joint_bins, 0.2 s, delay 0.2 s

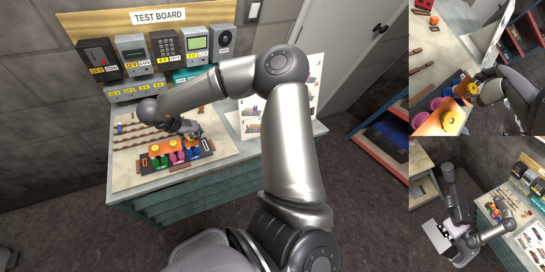R joints 130 24 49 107 106 97 -23, 441 -128 948, 0 -1 -100, -3 -100 1, 27, tips 13 19 104, 20 59 106, 6 59 105, -9 34 55. Torso joints 719. Base. Head -25 52. Camera 119 -33 1384, 56 -26 -79, -42 -91 0

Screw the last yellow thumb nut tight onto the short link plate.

140 155 122 159 84 97 68 88 128 128 128 128 128 128 128 128 128 128 128 128 128 128 128 128 128 128
